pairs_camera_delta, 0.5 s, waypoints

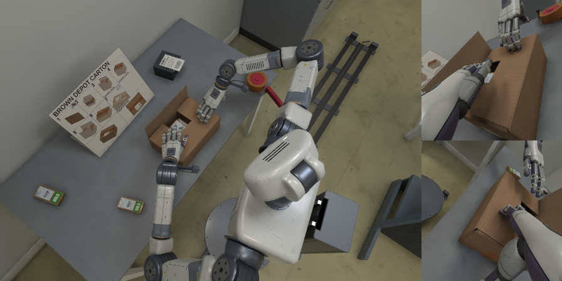R 21 -142 1275, -1 36 93, -61 74 -30, 96, tips 15 -36 105, 21 130 107, 5 131 108, -12 131 105, -31 124 84. L -139 46 1181, 4 13 99, 4 99 -13, 28, tips 56 -104 74, 25 -141 100, 5 -152 102, -17 -145 97, -40 -123 85. Base. Camera 1227, 3 -40 -92

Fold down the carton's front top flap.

R: position x=+1 y=+2 z=+4 rotation rx=+0.9 ry=+1.2 rz=-0.4 thumb thumb_x=+0 thumb_y=+0 thumb_z=+0 index index_x=+0 index_y=+0 index_z=+0 middle middle_x=-3 middle_y=-1 middle_z=+3 ring ring_x=+0 ring_y=+0 ring_z=-1 little little_x=+0 little_y=+0 little_z=+0 | L: position x=-40 y=-52 z=-69 rotation rx=-5.7 ry=+10.1 rz=-5.0 grip=+1 thumb thumb_x=+0 thumb_y=+0 thumb_z=+0 index index_x=+2 index_y=-2 index_z=-3 middle middle_x=+0 middle_y=-1 middle_z=+1 ring ring_x=+0 ring_y=-1 ring_z=-1 little little_x=+0 little_y=+0 little_z=+0 | base forward=+0 left=+0 turn_left=+0.0
